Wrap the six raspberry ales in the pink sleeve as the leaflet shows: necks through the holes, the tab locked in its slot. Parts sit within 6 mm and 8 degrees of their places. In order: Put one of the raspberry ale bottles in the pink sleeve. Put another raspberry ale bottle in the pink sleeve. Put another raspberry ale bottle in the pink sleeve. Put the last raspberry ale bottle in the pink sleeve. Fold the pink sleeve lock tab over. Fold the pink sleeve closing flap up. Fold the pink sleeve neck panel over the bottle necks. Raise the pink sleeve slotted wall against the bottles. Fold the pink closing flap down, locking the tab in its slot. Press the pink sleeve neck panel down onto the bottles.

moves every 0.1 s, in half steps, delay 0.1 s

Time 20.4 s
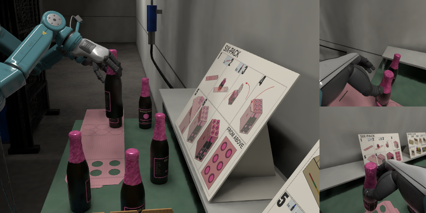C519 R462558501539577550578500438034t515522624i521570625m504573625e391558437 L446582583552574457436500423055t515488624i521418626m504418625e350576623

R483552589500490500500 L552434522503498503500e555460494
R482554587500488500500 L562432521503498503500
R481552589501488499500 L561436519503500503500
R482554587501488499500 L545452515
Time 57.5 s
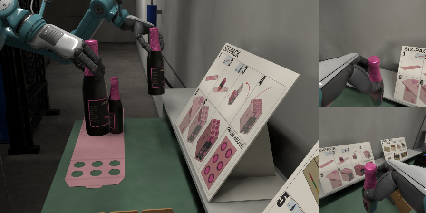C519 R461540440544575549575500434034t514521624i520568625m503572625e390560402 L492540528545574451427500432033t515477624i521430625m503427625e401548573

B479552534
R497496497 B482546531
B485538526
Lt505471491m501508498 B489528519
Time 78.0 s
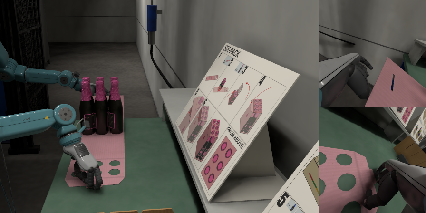C519 R446636459495600504572506431031t516516607i516580607m506543574e370578432 L431621628561562451438500422044t514494621i515413621m506457574e315585626

R500500506496498493500 L509424435499500499500
R500498506494500494500i500497500 L509436424t499500499e512520466
R500498506493500493500i500496500 L511450411e519524459
R500496506493498493500i501495499 L512464407
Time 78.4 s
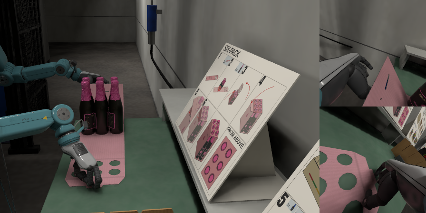C519 R446636459501600499572499431031t516516607i515581609m506543574e370579433 L434605610562562451438500422043t513493620i515413621m506457574e317590617

R499498507494498494500 L511480414t502501500
R500498508494498494500i501494498 L509492421
R498498510496498493500i501494498 L508502434
R498498513496498493500 L506508446
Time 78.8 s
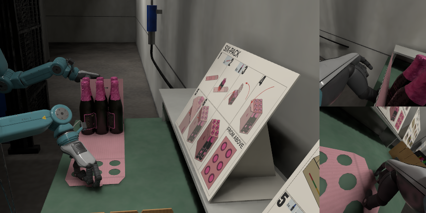C519 R446635459506600495572492431031t516516607i515580608m506543574e369580433 L436602593562561451438500422044t514494620i515413621m506457574e321595605

Ri501493498 L503510463t501500500
L503508480
Ri501492497 L500504492
Ri501492497 L501502496
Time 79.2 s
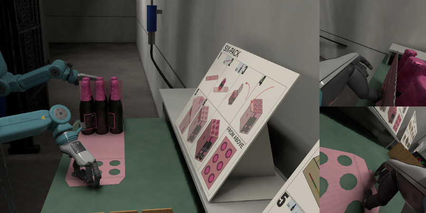C519 R446635460508599493572490431030t516516607i516580607m506543574e369580434 L436603588562561451438500422042t515492620i515413621m506457574e321596601

Ri501492498
Lt501503500
Ri500500501
Ri499504502
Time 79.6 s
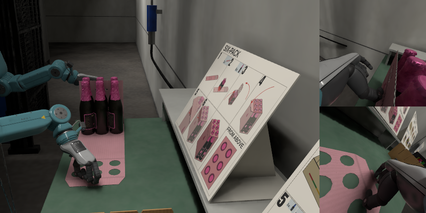C519 R446635461507600494572490432027t516516607i517573606m506543574e369581434 L436603588562561451438500422042t515492620i515413621m506457574e322596601

R501498499501500501500i499505502
R501486496506500506500e507488490
R501478493511500511500 Lt502502499
R503486483515500519500
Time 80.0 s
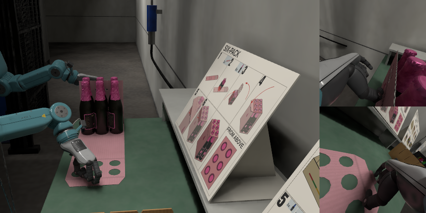C519 R446633461503600498573496431029t516516607i516577608m506543574e370579432 L436603588561561451438500422042t515492619i515413621m506457574e322596601

R505498476517500520500
R504512482511500511500 Lt501501500
R501524493 Lt501500500
R497520506
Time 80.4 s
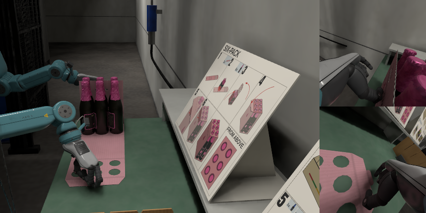C519 R447634458494600506572509431029t516516607i516577608m506543574e371577430 L436603588561561451437500422042t515492619i515413621m506457574e321596601

R498506513 Lt501500500
R500498514
R500494514 Lt500500499
R498492516
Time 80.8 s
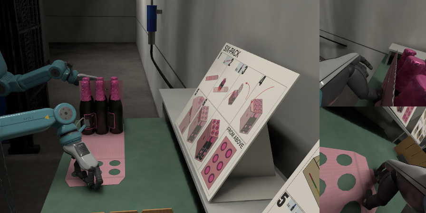C519 R446635460494600506572508431030t516516607i516579608m506543574e371578432 L436603588561561450437500422041t514491618i515413621m506457574e321596601

R497494517 Lt500501500
R498498516i500499499
R498502513
R500508508
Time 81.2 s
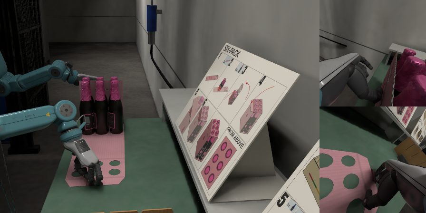C519 R446634462494600506572508431030t516516607i516579608m506543574e371578433 L436603588562561450438500422041t514491618i515413621m506457574e322596601

R500514506i500498500 Lt501500500
hold
R499506504
R499504504
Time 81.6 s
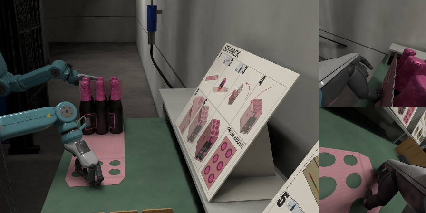C519 R446636463494600506572508431029t516516607i516578607m506543574e371579434 L436603588562561451438500422040t514490618i515413621m506457574e322596601

R497502503
R494488491
R488476479 Lt500499500
R473480473
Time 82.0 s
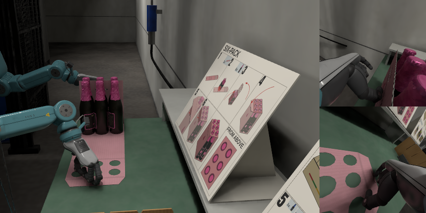C519 R445634463494600506572508431029t516516607i516577607m506543574e371579434 L436604588562561451438500422040t515490618i515413621m506457574e321596601

R459496475e475496460
R461510485i500501500
R468518495 L500500500t500501500
R482518501
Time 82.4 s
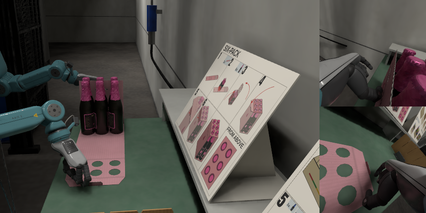C519 R437634459494600506572508432030t516516607i516578607m506543574e365579426 L436603588562561451438500422039t514489618i515413621m506457574e322596601

R493516504
R499510507 Lt500501500
R498504510
R498502513
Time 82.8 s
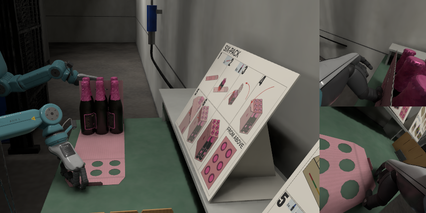C519 R436636459494600506572508431030t516516607i516578607m506543574e364579426 L436603588562561451438500422040t514490618i515413621m506457574e322596601

R498502516499500499500
R498502510496500496500
R499502507494500494500i500499501
hold
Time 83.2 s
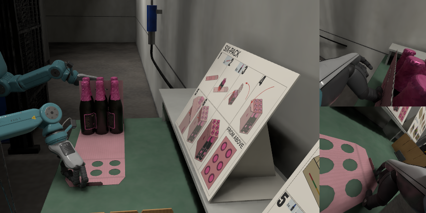C519 R435636461497600503572504431031t516516607i516580608m506543574e364581428 L436603588562561451438500422040t514490618i515413621m506457574e322596601

Ri500497500
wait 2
R500500506497498497500i500496500
R500496506494498494500i501496500
R500494506496498493500i501496499
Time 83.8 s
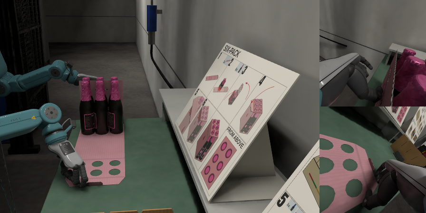C519 R435636461499600500572501431030t516516607i516580608m506543574e364581428 L436603588562561451438500422040t514490618i515413621m506457574e322596601

R500496503497500494500
R500500494501500501500i501495498
R503502486508498509500
R503502486511498511500
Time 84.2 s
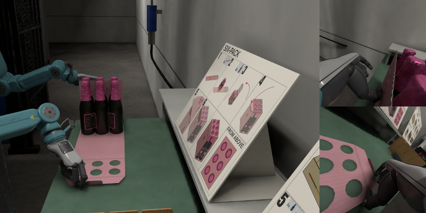C519 R436635461501600499572499431030t516516607i516578608m506543574e364581428 L436603588562561451438500422040t514490618i515413621m506457574e322596601

R501504493510500510500i500501500
R500504508
R498500518500500500500i499503501
R497498514493500493500 Lt500501500
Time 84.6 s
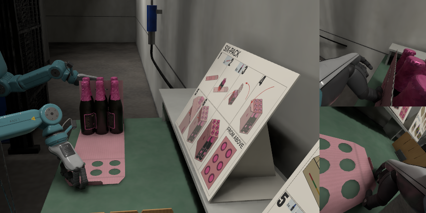C519 R436636460494600506572508431029t516516607i516576607m506543574e364580427 L436603588562561451438500422040t514490618i515413621m506457574e322596601

R499496507489500489500
R500496506489500489500
R500496506489498489500
R500496506489498489500
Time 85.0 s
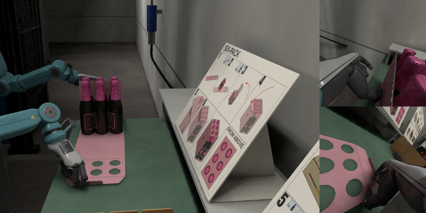C519 R436635461502600498572498431030t516516607i516579608m506543574e363581429 L436603588562561451438500422040t514490618i515413621m506457574e322596601

R499494507489500486500i500498499
R498492510487500484500
R498492510485498484500 Lt500502500
R498490513487498487500i501496499
